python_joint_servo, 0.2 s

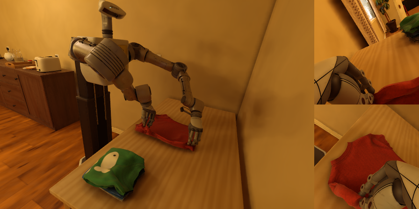R joints 84 48 -120 135 37 -41 42, 403 -83 839, 0 -30 -95, 11 95 -30, 0, tips 18 48 132, 28 60 136, 6 58 134, -11 55 132. L joints 71 29 -89 77 104 -16 -21, 691 -69 812, 0 -29 -96, -40 88 -26, 0, tips 18 -48 132, 26 -61 136, 6 -59 134, -11 -55 132. Torso joints 742. Base. Camera 777 -768 1313, -37 84 -39, 90 43 8
right.servo_j([1.473, 0.834, -2.089, 2.363, 0.646, -0.713, 0.732])
right.gripper.move(0.000)
right.move_thumb(0.018, 0.048, 0.132)
right.move_index(0.028, 0.060, 0.136)
right.move_middle(0.006, 0.058, 0.134)
right.move_ring(-0.011, 0.055, 0.132)
left.servo_j([1.231, 0.501, -1.550, 1.338, 1.814, -0.287, -0.358])
left.gripper.move(0.000)
left.move_thumb(0.018, -0.048, 0.132)
left.move_index(0.026, -0.061, 0.136)
left.move_middle(0.006, -0.059, 0.134)
left.move_ring(-0.011, -0.055, 0.132)
torso.move(0.742)
base.move(0.000, 0.000, 0.000)

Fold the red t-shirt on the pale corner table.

right.servo_j([1.526, 0.738, -2.083, 2.346, 0.729, -0.781, 0.765])
right.move_thumb(0.020, 0.071, 0.120)
right.move_index(0.022, 0.042, 0.127)
right.move_middle(0.006, 0.051, 0.131)
right.move_ring(-0.011, 0.054, 0.132)
left.servo_j([1.143, 0.524, -1.416, 1.333, 1.875, -0.338, -0.510])
left.move_thumb(0.020, -0.070, 0.121)
left.move_index(0.022, -0.043, 0.128)
left.move_middle(0.006, -0.053, 0.131)
